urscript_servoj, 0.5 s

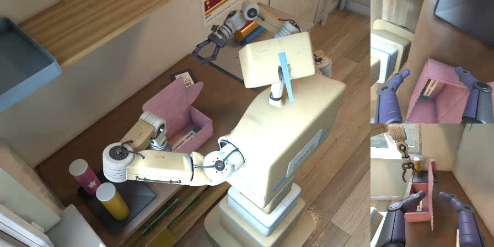R joints 79 38 -45 88 -67 27 152, 469 -89 369, 9 93 -36, 100 -8 4, 28, tips 0 -23 146, 0 22 146. L joints 118 50 -118 131 -67 2 14, 333 284 142, 11 -9 -99, 90 44 6, 96, tips 0 56 146, 0 -56 147. Torso joints 465. Base. Camera -313 601 1259, 51 -36 -79, -69 -72 -12
servoj([1.3744, 0.6704, -0.7940, 1.5329, -1.1708, 0.4736, 2.6460]) # right
rq_move(199) # right
set_thumb([0.000, -0.023, 0.146]) # right
set_index([0.000, 0.022, 0.146]) # right
servoj([2.0626, 0.8721, -2.0624, 2.2862, -1.1767, 0.0399, 0.2497]) # left
rq_move(62) # left
set_thumb([0.000, 0.056, 0.146]) # left
set_index([0.000, -0.056, 0.147]) # left
set_torso([0.465])
set_base([0.000, 0.000, 0.0000])

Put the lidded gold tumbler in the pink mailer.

servoj([1.3737, 0.6689, -0.7975, 1.5273, -1.1701, 0.4740, 2.6412]) # right
set_index([0.000, 0.022, 0.147]) # right
servoj([2.1988, 1.7608, -2.1007, 2.3689, -1.3092, -0.0120, -0.0847]) # left
rq_move(61) # left
set_torso([0.466])
set_base([0.000, 0.000, 0.0005])
